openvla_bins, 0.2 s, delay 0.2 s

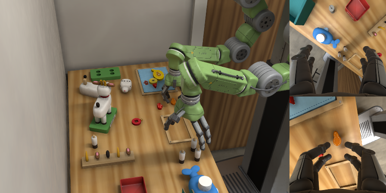R 138 11 1724, 0 79 62, 99 8 -10, 36, tips 19 -26 147, 18 26 147, -18 26 147, -18 -26 147. L 144 127 1240, 0 79 62, -77 -39 50, 126, tips 18 74 147, 18 -74 147, -18 -74 147, -18 74 147. Base. Camera 1115, 0 -79 -62

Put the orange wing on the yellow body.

127 135 134 128 130 128 70 128 130 128 128 126 128 128 127 128 128 129 128 128 128 128 128 128 128 255 128 128 128 128 128 128 128 128 128 128 128 128 128 128 128
